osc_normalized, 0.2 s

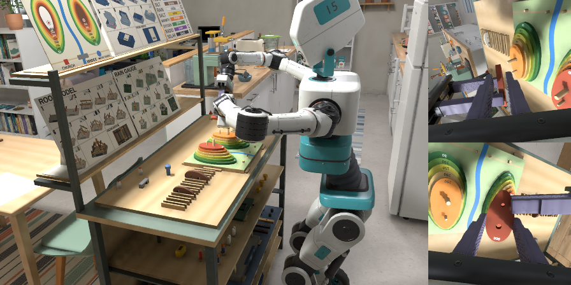R 485 -17 1059, 3 49 -87, -3 87 49, 51. L 446 10 1061, 20 -85 -48, 3 50 -87, 24. Base. Camera 8 1482 1574, 30 -88 -38, -95 -31 -4

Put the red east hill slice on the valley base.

[0.000, 0.000, 0.000, 0.000, 0.000, 0.000, 0.36, 0.000, 0.000, 0.000, 0.000, 0.000, 0.000, 0.59, 0.000, 0.000, 0.000]
